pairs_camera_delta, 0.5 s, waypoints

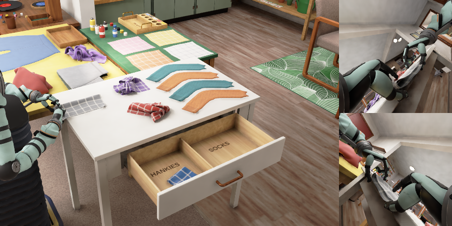R -515 17 1775, 8 12 99, 9 -99 11, 19, tips 13 16 105, 13 58 105, 5 36 62. L -560 -23 1832, 72 67 17, -63 53 57, 26, tips 13 -10 105, 13 -60 106, 6 -37 63. Base. Camera 1853, 2 -84 -55

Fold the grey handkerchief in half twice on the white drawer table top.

R: position x=+0 y=+1 z=-6 grip=-12 thumb thumb_x=+0 thumb_y=+9 thumb_z=+0 index index_x=+0 index_y=-7 index_z=+0 middle middle_x=+0 middle_y=+0 middle_z=+0 | L: position x=-5 y=-2 z=+1 rotation rx=+0.3 ry=-0.1 rz=+0.1 grip=-14 thumb thumb_x=+0 thumb_y=-9 thumb_z=+0 index index_x=+1 index_y=+12 index_z=+0 middle middle_x=+0 middle_y=+0 middle_z=+0 | base forward=+0 left=+0 turn_left=+0.0
